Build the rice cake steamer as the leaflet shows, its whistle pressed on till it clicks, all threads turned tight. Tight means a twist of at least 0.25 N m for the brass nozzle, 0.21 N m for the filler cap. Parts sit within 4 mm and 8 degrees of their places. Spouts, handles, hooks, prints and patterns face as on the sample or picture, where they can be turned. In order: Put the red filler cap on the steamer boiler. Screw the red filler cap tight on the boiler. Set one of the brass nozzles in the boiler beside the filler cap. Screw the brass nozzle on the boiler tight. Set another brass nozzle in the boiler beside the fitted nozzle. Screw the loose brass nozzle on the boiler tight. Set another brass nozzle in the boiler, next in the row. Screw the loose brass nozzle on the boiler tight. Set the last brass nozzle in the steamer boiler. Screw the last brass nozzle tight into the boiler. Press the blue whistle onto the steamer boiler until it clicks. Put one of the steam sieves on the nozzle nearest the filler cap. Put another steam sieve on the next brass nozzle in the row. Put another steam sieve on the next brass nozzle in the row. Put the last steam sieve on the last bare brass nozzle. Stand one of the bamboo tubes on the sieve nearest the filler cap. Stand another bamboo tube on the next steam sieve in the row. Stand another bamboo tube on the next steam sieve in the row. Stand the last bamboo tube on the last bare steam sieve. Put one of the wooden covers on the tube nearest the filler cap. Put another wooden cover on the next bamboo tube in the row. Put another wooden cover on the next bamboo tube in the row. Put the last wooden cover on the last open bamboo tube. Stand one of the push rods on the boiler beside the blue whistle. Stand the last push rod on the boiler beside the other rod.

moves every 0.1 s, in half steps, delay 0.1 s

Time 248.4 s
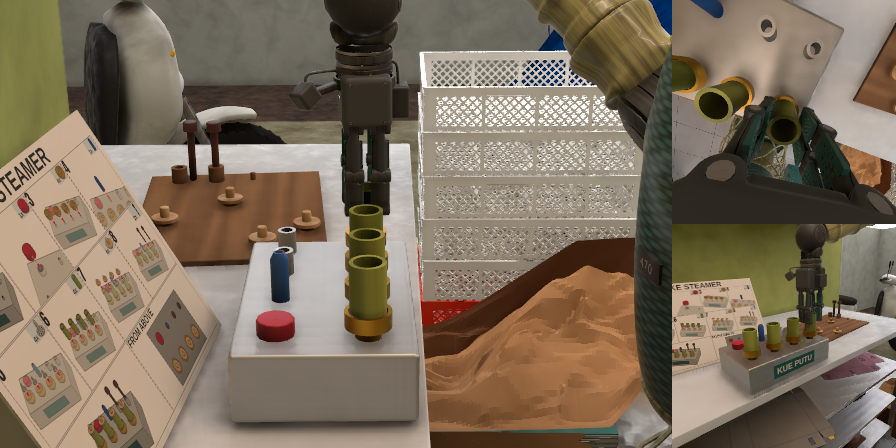C521 R507610557500600500495500600035e533520669

hold
hold
R502500500500500500513
hold
hold
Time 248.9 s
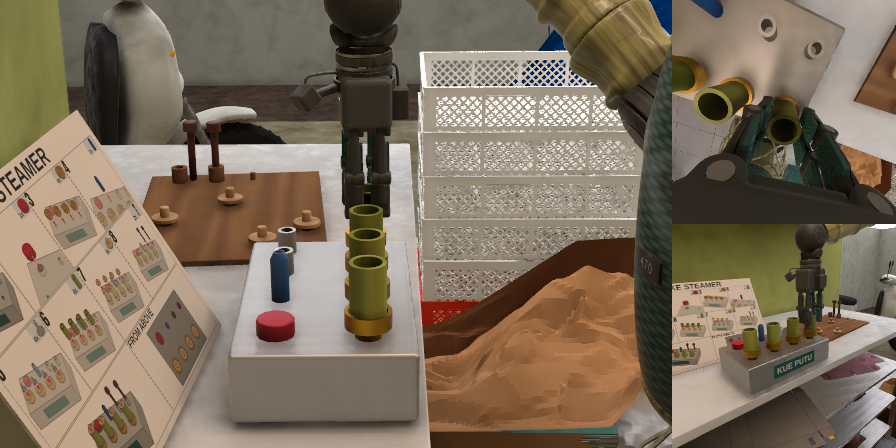C521 R507610557500600500495500600048e533520670

hold
hold
hold
R500488500
R500476500
R500454500
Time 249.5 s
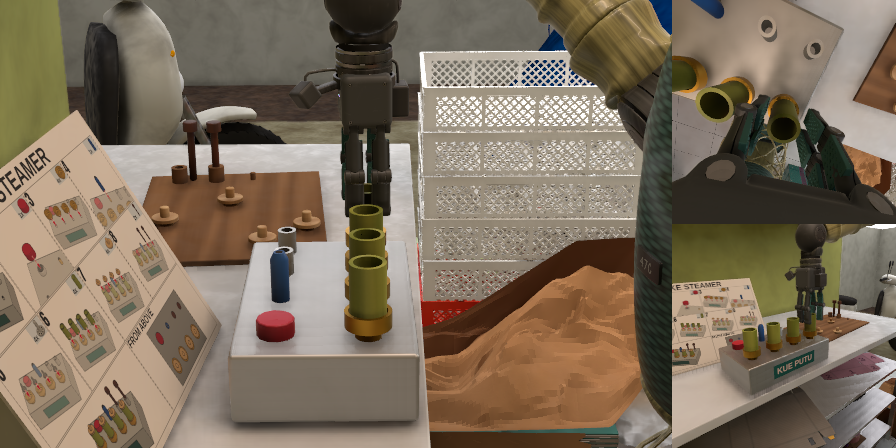C521 R507608557500600500495500600048e534520670

R498440500e520488508
R490450512e517498515
R479474529500500500479e513510526
R463492550e512526540
R450502567e513538553
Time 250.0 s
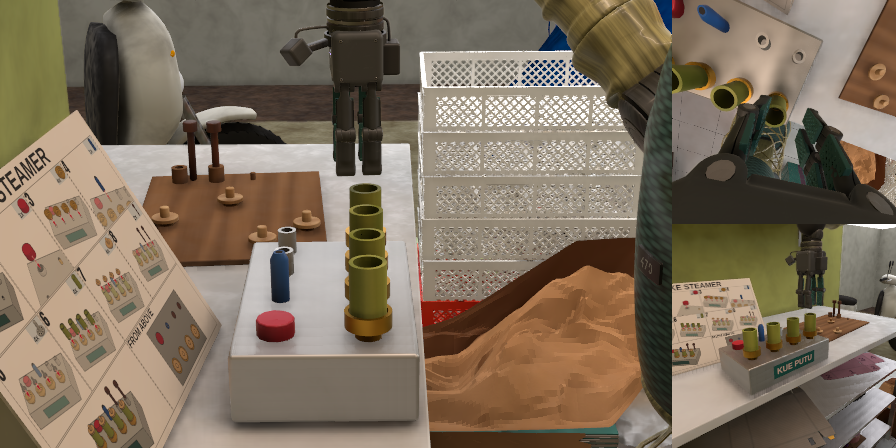C521 R501598565500600499495501600027e539521676

R441512581e514546558
R438522586e514550558
R436536588e511554555
R436548588e510556551
R436558588e507558547
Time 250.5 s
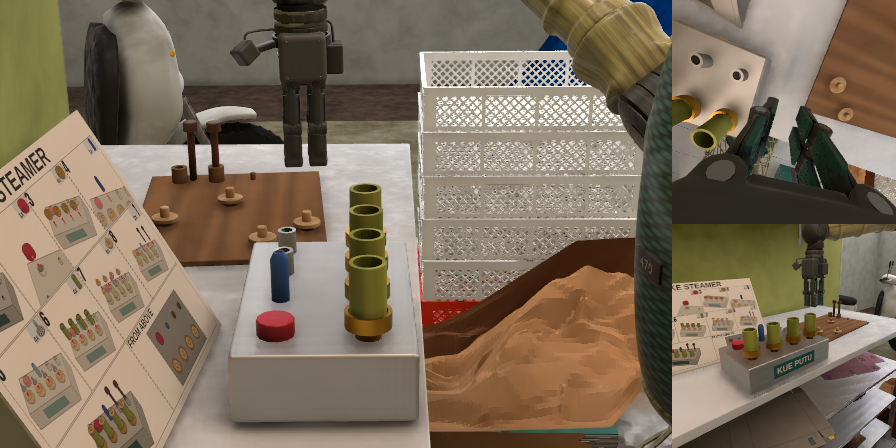C521 R484607588501600499495501600027e542535692

R436564588e507558544
R439568584e505554538
R446568576e504550532
R458558555e502538522
R473550536e498526513
